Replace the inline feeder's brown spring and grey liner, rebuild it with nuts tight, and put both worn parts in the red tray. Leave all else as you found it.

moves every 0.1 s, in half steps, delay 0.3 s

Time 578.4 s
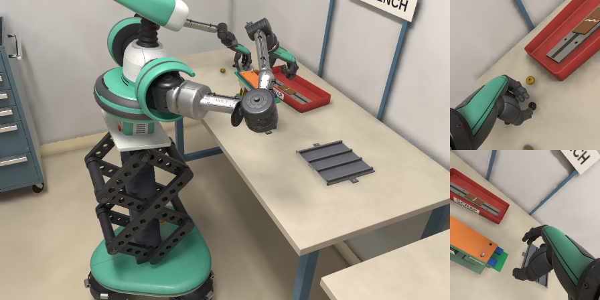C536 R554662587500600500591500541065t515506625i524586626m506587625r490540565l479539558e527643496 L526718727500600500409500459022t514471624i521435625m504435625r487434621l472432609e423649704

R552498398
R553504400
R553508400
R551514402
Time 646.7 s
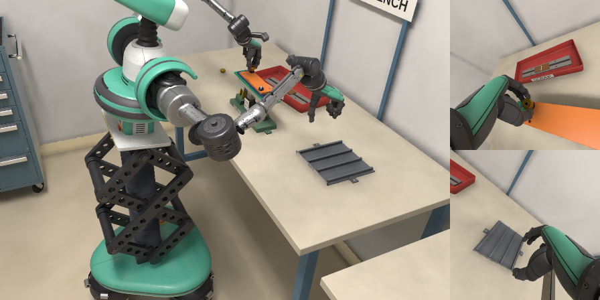C536 R582668534500600500591500541065t515506625i524586626m506587625r490540566l479539559e501646468 L532676642499600500440500420021t516473624i524437625m506438625r490460562l479460557e456603673

L498500501498602501500m500506498r500499497l500499498e449554559
L497500499500600500500
L499500498500598500500r500499498l500499498
L499502498498596501500e500578534
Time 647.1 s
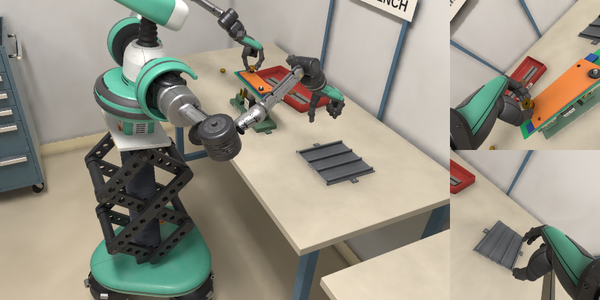C536 R582668534500600500591500541065t515506625i524586626m506587625r490540566l479539559e501646468 L532676642499600501402500481020t516472624i524437626m506437625r490460559l479460554e443611688

L499502498496598501500r499499498l500499498e522586524
L498500501499602503500
L500500500500606500500
L499500498500606500500
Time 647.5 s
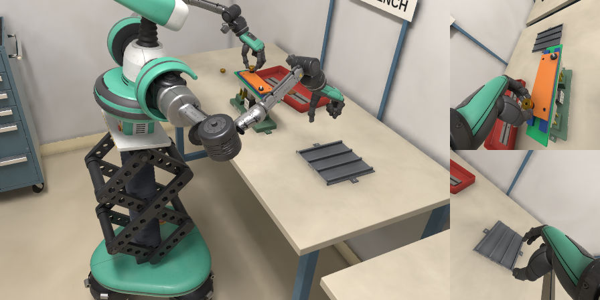C536 R582668534500600500591500541065t515506625i524586626m506587625r490540566l479539559e501646468 L532676641500600501412500548020t515473624i524438626m506438625r491459557l478459552e439623696

L497500499500606500500e575524466
L498500501500606500500
L500500500500606500500
L500500500501604502500t500491498i499506498m500503498r500499500e582502434
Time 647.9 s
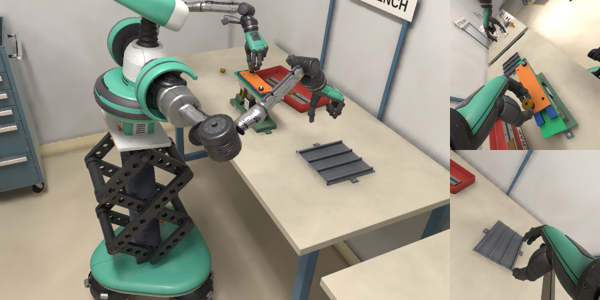C536 R582668534500600500591500541065t515506625i524586626m506587625r490540566l479539559e501646468 L532676641501600501468500595020t515473624i524438626m506438625r490458556l478458551e448635696

L500500500501590502500m500503499
L500500500502568499500t500490498e548488450
L500500500502540499500t500488498i499507498m500504499
Lt500488497m500504498
